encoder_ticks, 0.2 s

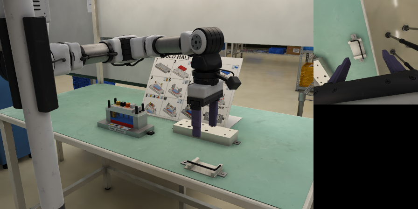R joints 7 88 82 115 88 97 -20, 435 -401 155, -1 -1 -100, -98 21 0, 80. Torso joints 656. Base. Camera -283 -599 452, 86 41 -30, 42 -91 -2
2124,3052,2986,3355,3054,3150,1824,80,656,0,0,2048

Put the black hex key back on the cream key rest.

done
